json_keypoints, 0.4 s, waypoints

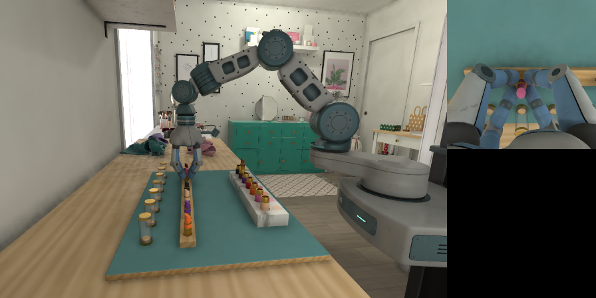R 623 -147 50, 0 0 -100, 54 84 0, 15, tips 0 -17 157, 18 0 157, 0 16 157, -18 0 157. Base. Camera 466 597 282, 5 -98 -20, -100 -5 2
{"arm": {"points": [624.0, -147.0, 169.7, 614.1, -161.2, 49.7, 632.9, -132.0, 49.8], "thumb": [0.0, -17.4, 157.0], "index": [17.5, 0.0, 157.3], "middle": [0.0, 16.4, 157.4], "ring": [-17.9, 0.0, 157.2]}, "base": [0.0, 0.0, 0.000]}

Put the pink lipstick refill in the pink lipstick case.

{"arm": {"points": [624.1, -147.0, 177.9, 618.2, -155.0, 57.9, 629.0, -138.2, 57.9], "thumb": [0.0, -15.2, 156.5], "index": [12.7, 0.0, 155.8], "middle": [0.0, 12.2, 156.0], "ring": [-14.2, 0.0, 156.4]}, "base": [0.1, 0.0, 0.000]}
